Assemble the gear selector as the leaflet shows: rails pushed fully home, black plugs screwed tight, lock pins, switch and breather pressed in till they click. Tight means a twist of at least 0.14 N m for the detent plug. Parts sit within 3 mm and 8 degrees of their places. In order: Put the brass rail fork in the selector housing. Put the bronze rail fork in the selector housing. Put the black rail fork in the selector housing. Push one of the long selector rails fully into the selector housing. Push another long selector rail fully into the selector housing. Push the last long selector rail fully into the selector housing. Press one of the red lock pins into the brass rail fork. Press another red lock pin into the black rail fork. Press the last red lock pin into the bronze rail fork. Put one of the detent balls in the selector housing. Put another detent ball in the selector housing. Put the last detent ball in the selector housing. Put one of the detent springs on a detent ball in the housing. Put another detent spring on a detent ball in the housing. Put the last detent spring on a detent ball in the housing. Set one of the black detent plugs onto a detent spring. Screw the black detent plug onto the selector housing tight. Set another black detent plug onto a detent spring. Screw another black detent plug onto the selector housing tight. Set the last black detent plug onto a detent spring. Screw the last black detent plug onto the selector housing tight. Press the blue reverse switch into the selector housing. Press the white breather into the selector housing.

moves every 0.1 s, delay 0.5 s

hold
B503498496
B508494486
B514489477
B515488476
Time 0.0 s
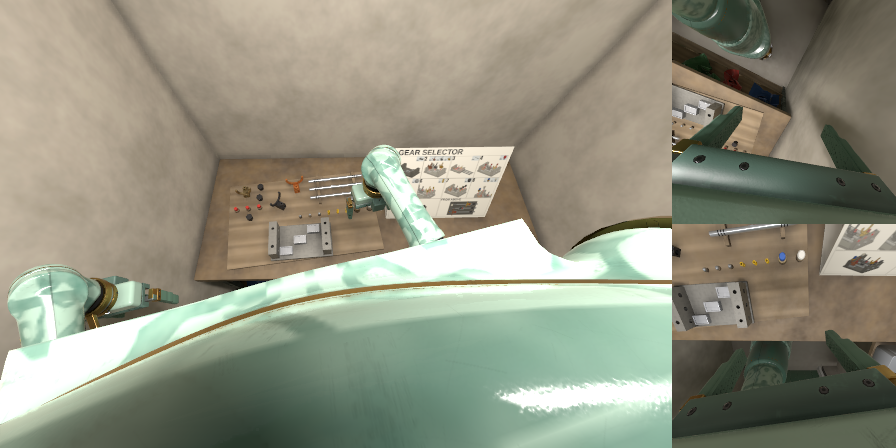C566 R526665333501600500597499526110e558611268 L392652263500600500403500474110e420605196

B511492483
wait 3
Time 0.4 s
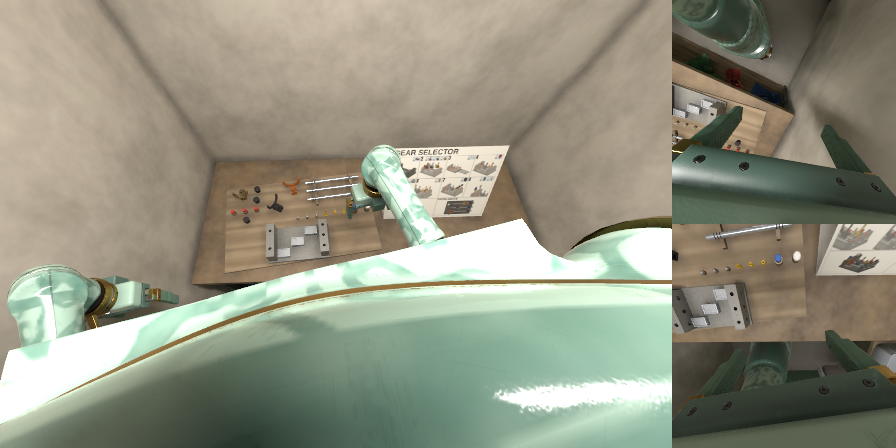C566 R527664333501600500597499526110e558611269 L392652264500600501403500474110e421605196

hold
hold
hold
hold
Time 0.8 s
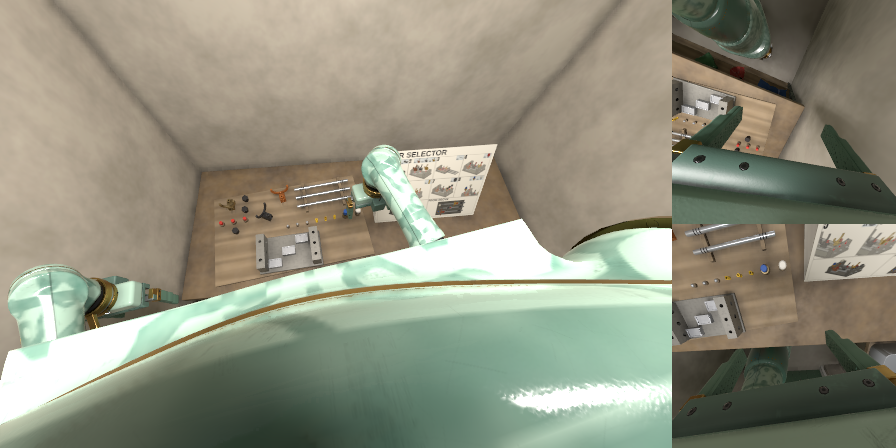C566 R526665332500600500597500526110e557611266 L392651263499600500403499474110e419605195

hold
hold
hold
hold
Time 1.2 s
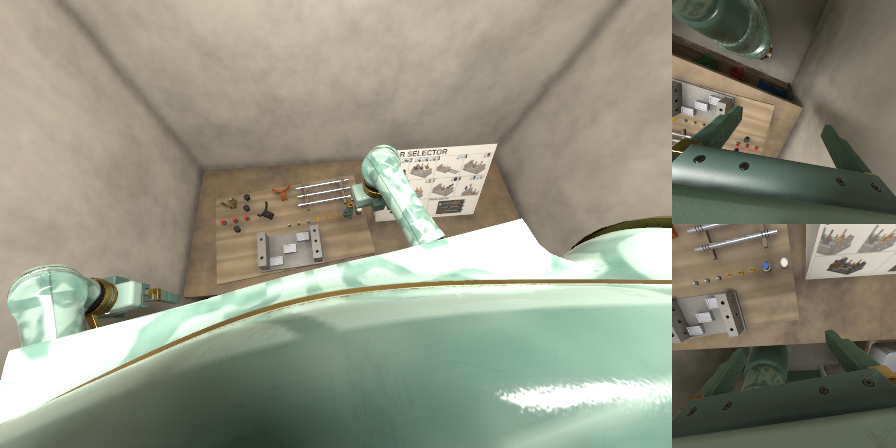C566 R526665333501600500597499526110e557611267 L392652263500600500403500474110e420605196

hold
hold
hold
hold
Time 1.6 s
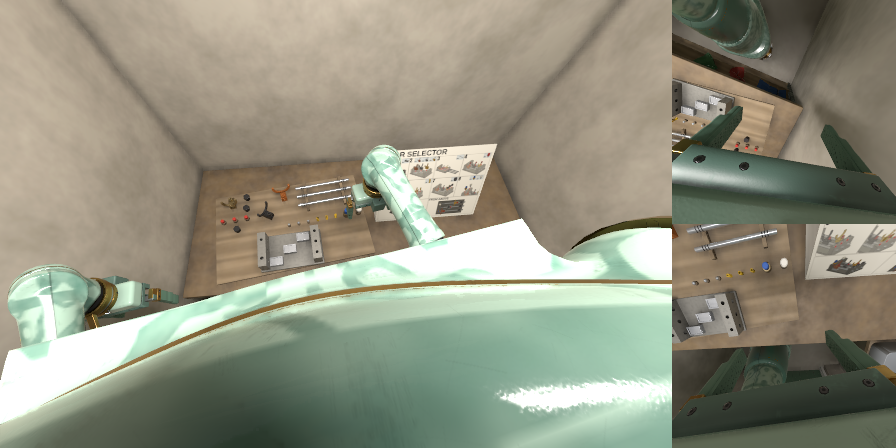C566 R527665333501600500597499526110e558611268 L392652264500600501403500474110e420605197

L501499502
L504499508501502499500
L508498516503504497500
L513497524505505496500e494502511
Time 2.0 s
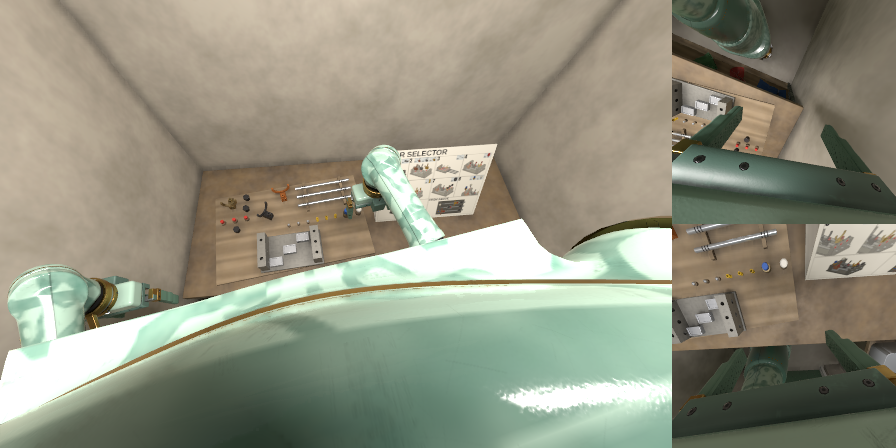C566 R526665333501600500597499526110e558611267 L392652263500600500403500474110e420605196

L517494532507507494500e491501515
L521491538508509493500e490502520
L526488544509511492500e489501525
L531485548510512491500e487500529
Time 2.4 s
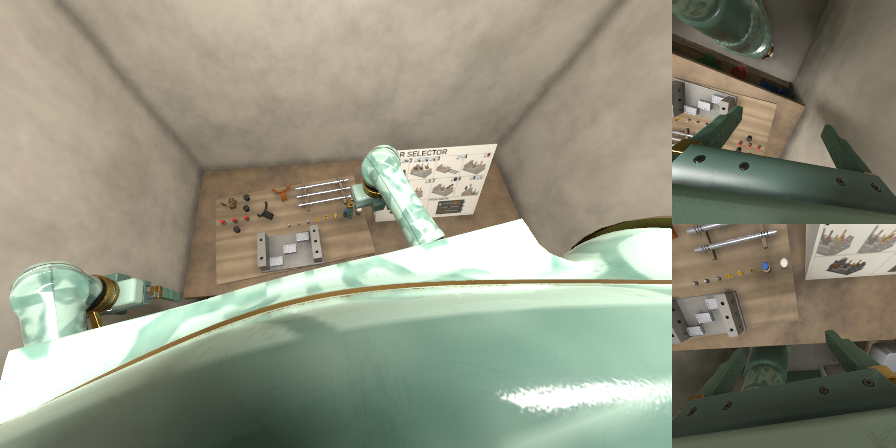C566 R526665333501600500597499526110e558611268 L393651266501600502403501476110e420605197

L535480551510514491500e486498532
L538475551511516490500e484496536
L540472549511517490500e483493537
L541468545510518490500e482490540
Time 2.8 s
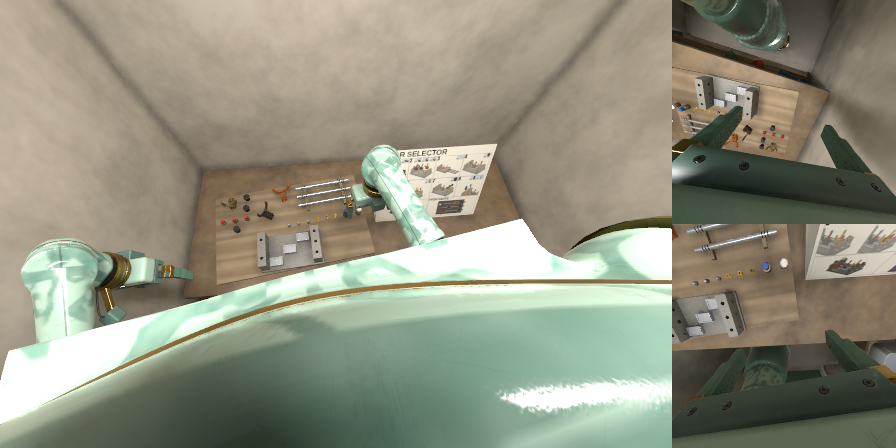C566 R526665333501600500597499526110e558611268 L401648281511599511401512489110e417606205

L542465541509518490500e481486541
L541463536507518491500e480481542
L538462531506518492500e479476542
L534462525505518492500e479471540
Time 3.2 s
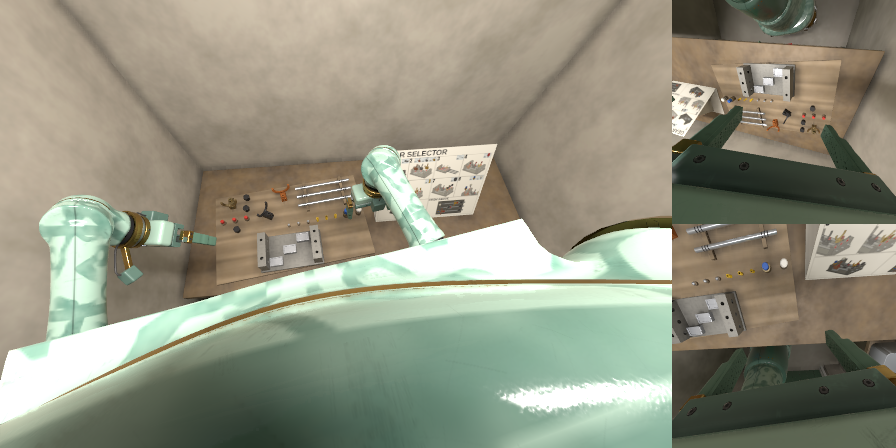C566 R526665333501600500597499526110e558611268 L417639303528594522404525514110e410605219

L529463520503516493500e479467538
L523464516501514495500e480463536
L518466513500511497500e482460533
L513469510498508499500e484457530
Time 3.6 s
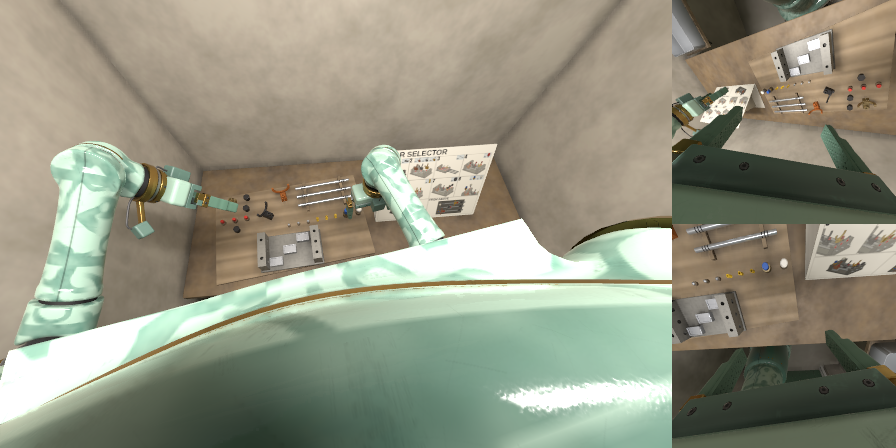C566 R526665333501600500597499526110e558611268 L435624320546586522416534542110e402599237

L509473508495505501500e487456528
L505476506493502503500e491454527
L502479504492499506500e494454523
L497483503491496509500e497453521
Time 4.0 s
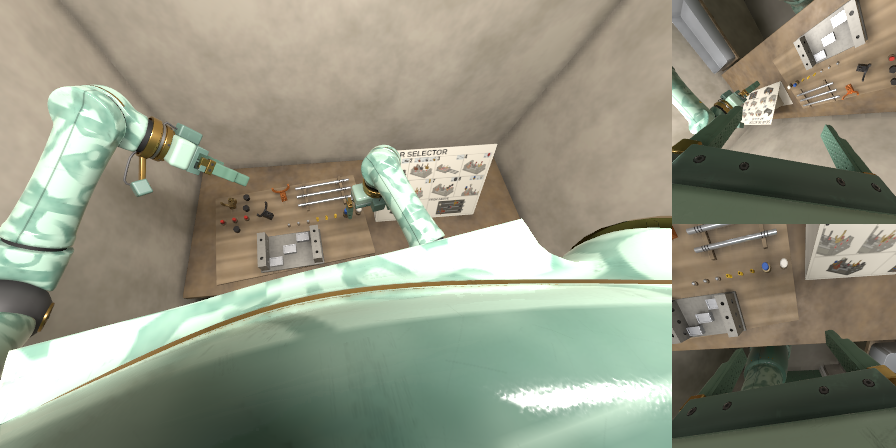C566 R526665333501600500597499526110e558611268 L446609329556582512431539561110e393585254

L492485503491494512500e499453518
L486485503491491513500e500452514
L479485504492489514500e501452510
L474483504494487514500e500454505
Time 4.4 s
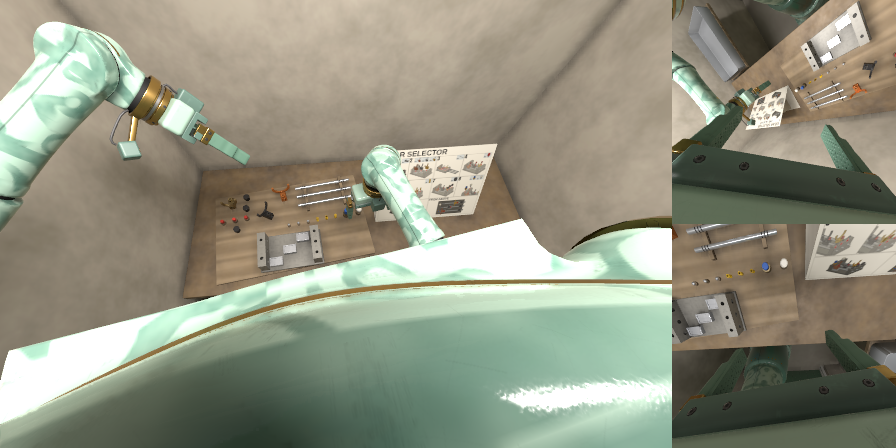C566 R526665333501600500597499526110e558611268 L450598332554584502433542561110e387565267

L471481504495485513500e502455502
L468480504495484513500e504456500
L467479503497484512500e503458495
L466477503498484511500e503462493
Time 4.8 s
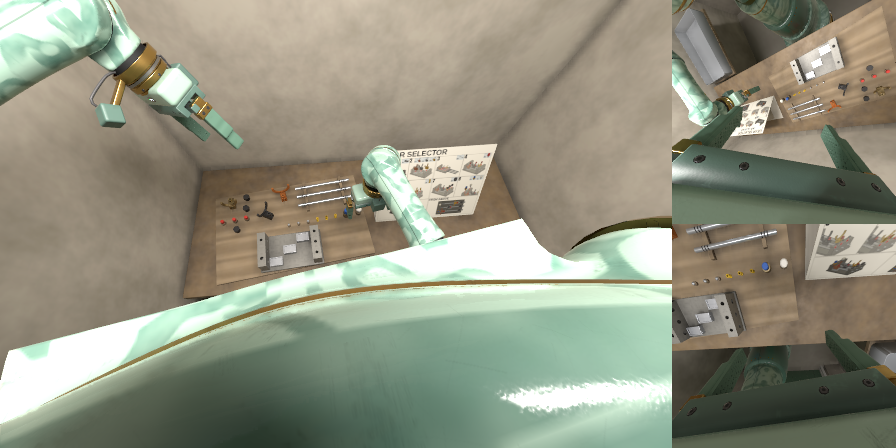C566 R526665333501600500597499526110e558611268 L445591333539592495420536547110e386544274

L466477502499484510500e503467492
L468477501500484509500e503469490
L470477499500484507500e503472489
L473478499500486506500e504476490
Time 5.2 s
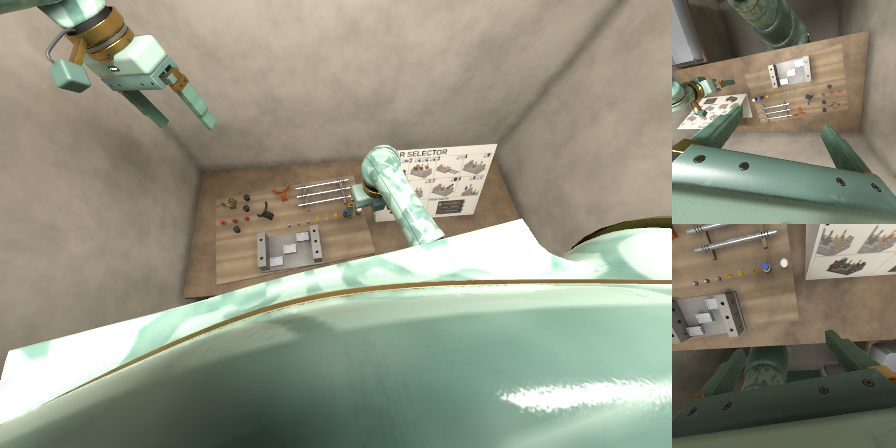C566 R526665333501600500597499526110e558611268 L432583335521598494405522524110e387525275

L476480499501488506500e503480491
L480483498501490505500e502484491
L484486498501491503500e502487492
L488490498501493502500e502490494
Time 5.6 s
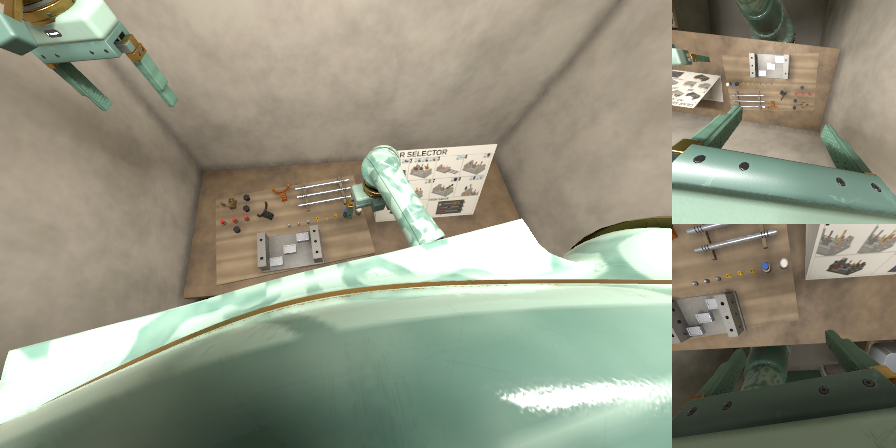C566 R526665333501600500597499526110e558611268 L417573336509600497400509499110e388509271

L492493499501496502500e502493497
L497497499
hold
L500499500
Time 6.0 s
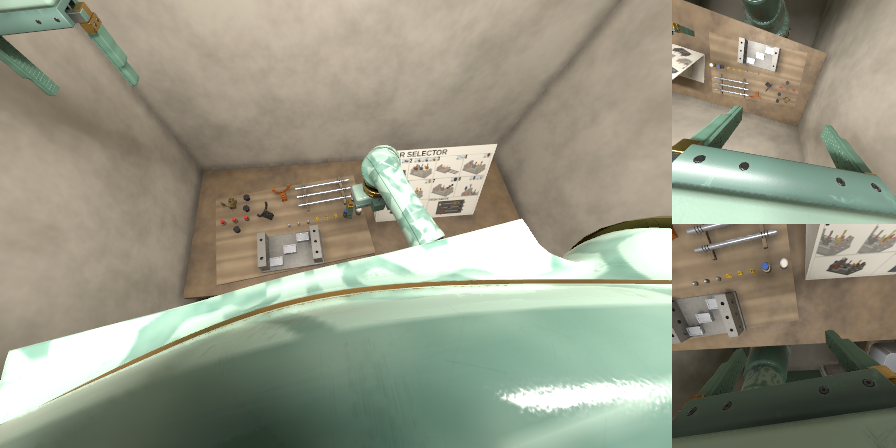C566 R526665333501600500597499526110e558611268 L407565335502600499402502481110e389500267

L500499500
hold
R500499500
R497497502501499501500
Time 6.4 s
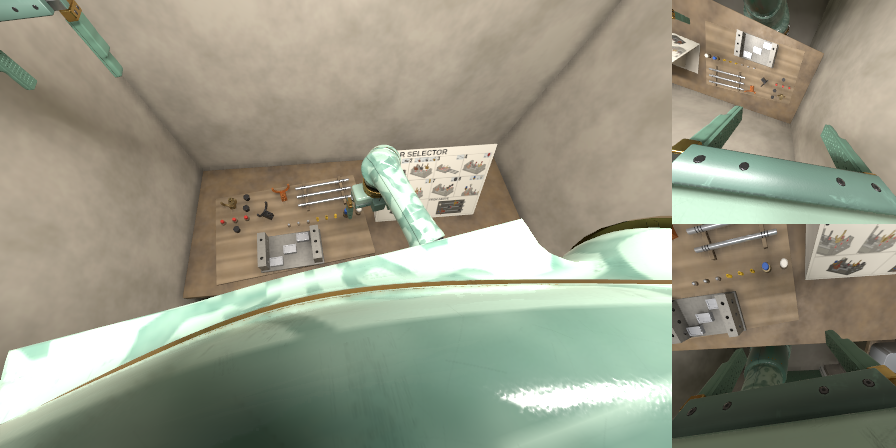C566 R526665333501600500597499526110e558611268 L404562335500600500403500476110e389497265

R490492507502496502500
R483486513504494503500e500497513
R475480518505491505500e501495518
R469475521506488506500e499494523
R463469523507486507500e499492527
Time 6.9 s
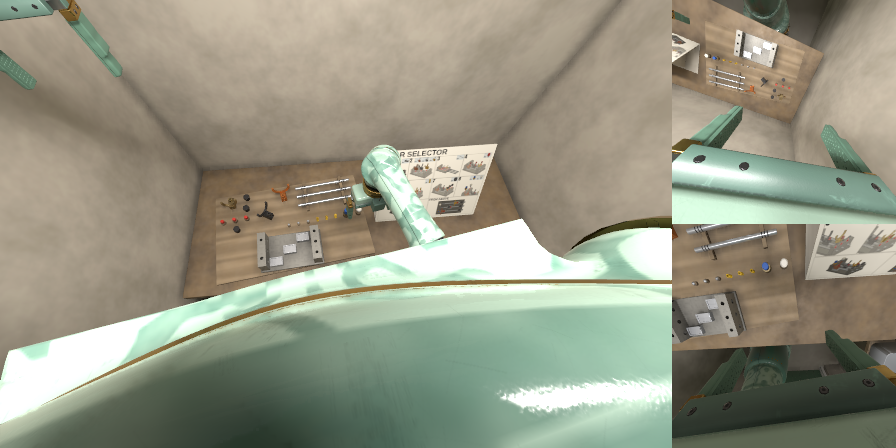C566 R526665333501600500597499526110e558611268 L404562335500600500403500476110e389497265

R459463522509484507500e499489531
R456458520510481507500e500486534
R455455517510478506500e499482537
R456453513510476505500e499477540
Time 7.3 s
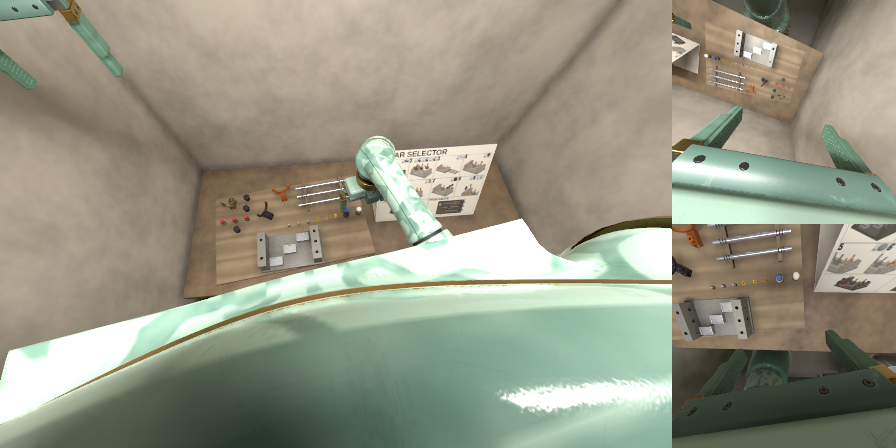C566 R519659338496600505594502535110e557610273 L404562335500600500403500476110e389497265

R457452508509475504500e500473542
R461452503509474502500e501468543
R466453498510473500500e502463542
R471455494509473499500e503458540
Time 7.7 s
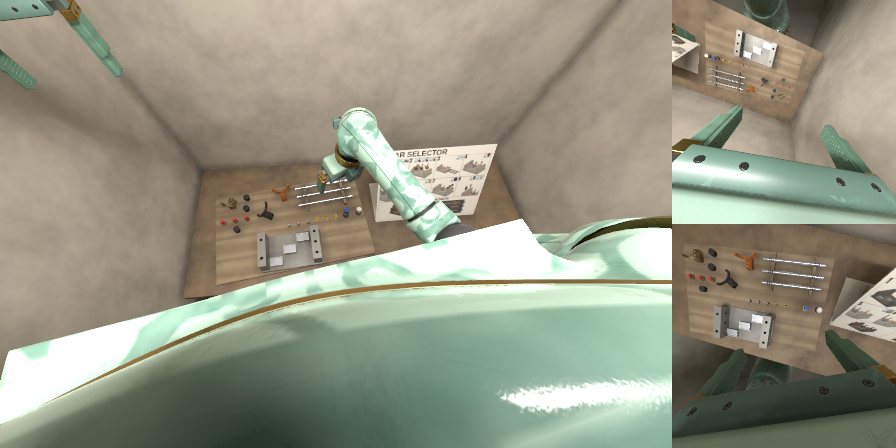C566 R501643348483597515582505557110e557605286 L404562335500600500403500476110e389497265

R477458490508474498500e503454538
R484460487507475496500e504450534
R491462485506475495500e504447530
R498465484505477493500e506443526
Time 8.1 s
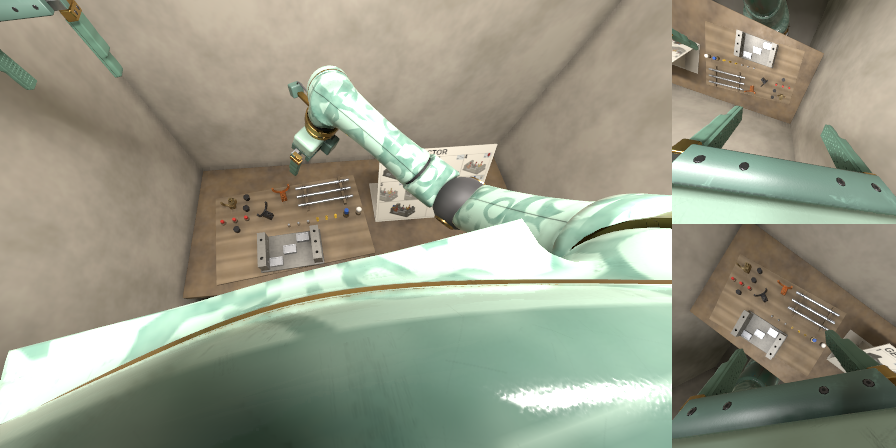C566 R482623352472594520555498584110e556593304 L404562335500600500403500476110e389497265

R505470483503479492500e507440522
R513474484502482491500e509439516
R521477487501485489500e510440510
R527479489500488488500e511439505
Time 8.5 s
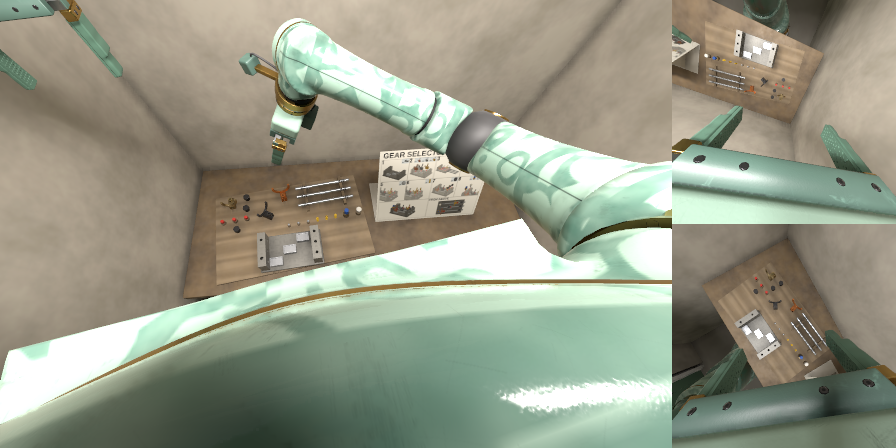C566 R472604348468592521518484597110e557574320 L404563335500600500403500476110e389497265

R532480491499492488500e513441500
R535481494498495489500e514443494
R536481495497497490500e515447490
R537480495496500491500e515452487
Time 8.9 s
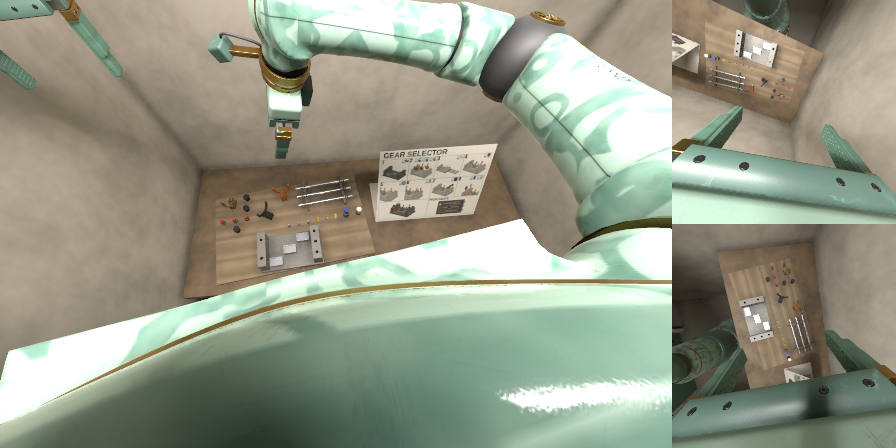C566 R474591341473595517484478596110e560548330 L404562335500600500403500476110e390497265

R536480495496502493500e515454484
R534481495496504494500e515459482
R531481495496505495500e514464481
R527482494496506497500e513468480
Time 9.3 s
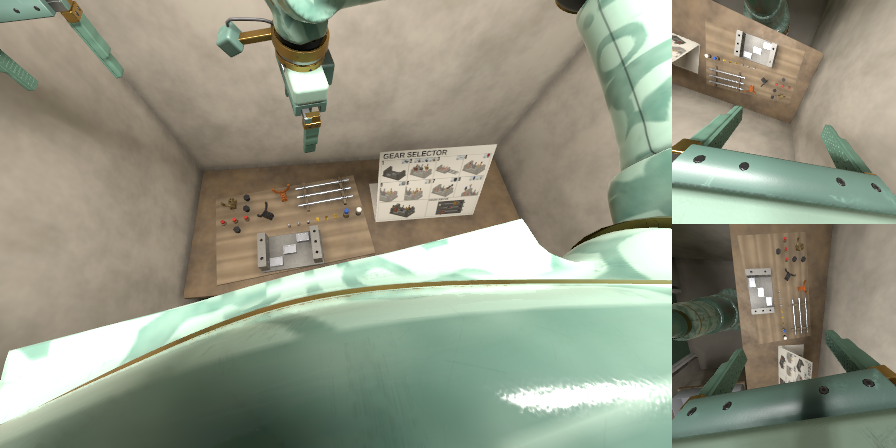C566 R487583338487598514468483593110e566522330 L404563335500600500403500476110e389497265

R524483494496506498500e513472480
R521485494497506499500e512477481
R517487495497505500500e510481483
R514489495498505500500e509485486
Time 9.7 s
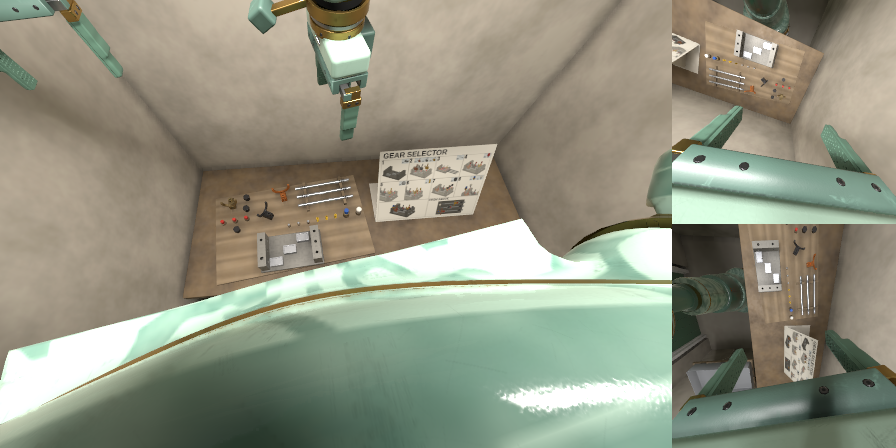C566 R502574336498600509469491595110e573503323 L404563335500600500403500476110e389497265

R511491496498504500500e507488488
R508493497498503501500e505491491
R505495498499502501500e504495494
hold
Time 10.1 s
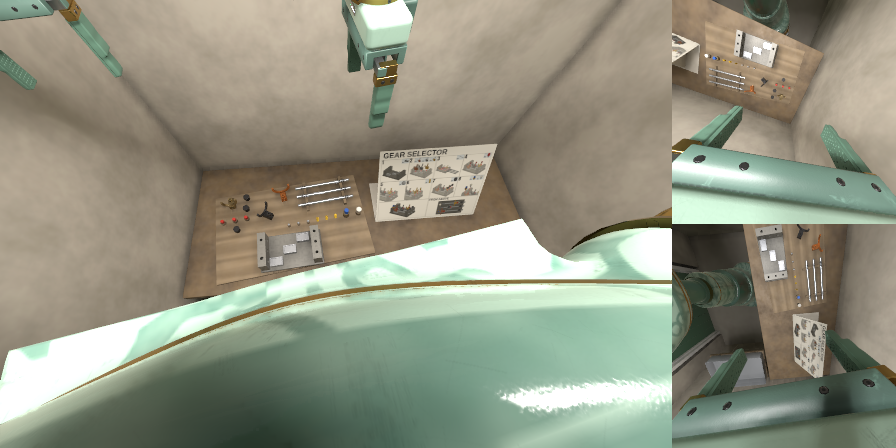C566 R513567334501600504477497597110e579490315 L404562335500600500403500476110e389497265

R501499499
hold
hold
hold
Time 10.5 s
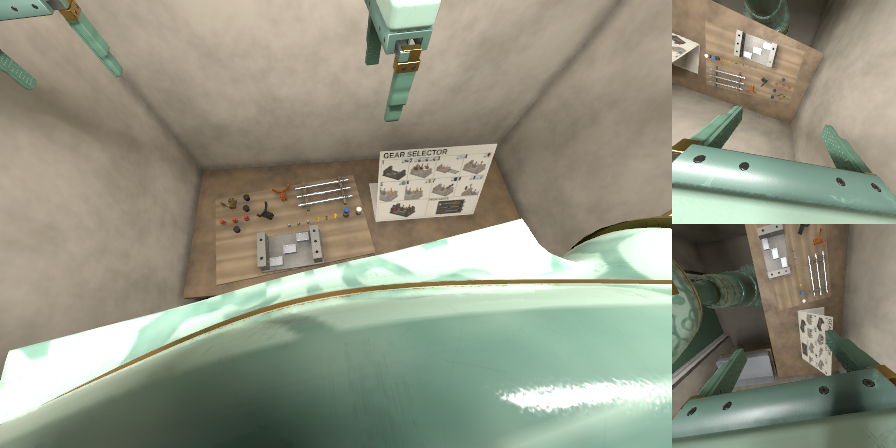C566 R518563332500600500483500599110e583485309 L404562335500600500403500476110e389497265

R500501499 L500501499
R500505499e502510504 L500505499e497510501
R500510500e504519506 L500510500e495518501
R500514500e504523505 L500514500e496522501
R500517500e504525504 L500517500e497524500
R500521499e503528505 L500521499e497526501
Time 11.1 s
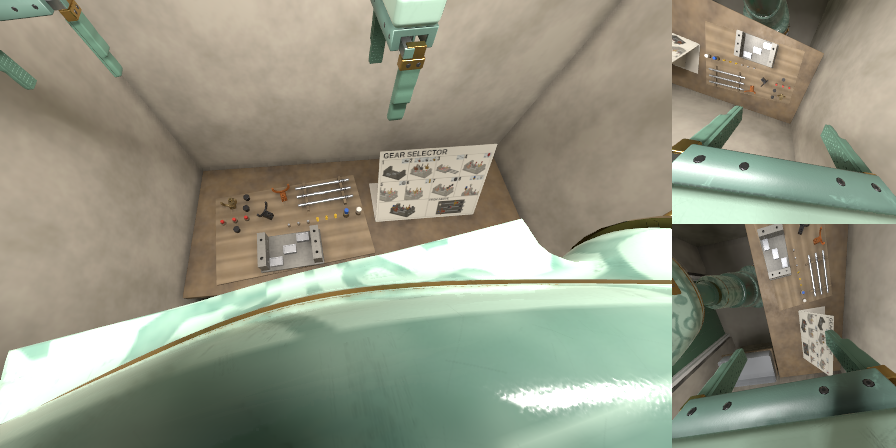C566 R519562332500600500484500599110e583485309 L404562335500600500403500476110e389497265

R501525499e503530506 L500525499e496528501
R500525499e502528505 L500525499e496528501
R500522500e501526503 L500521499e498525501
R500520500e502526503 L500521499e499524501
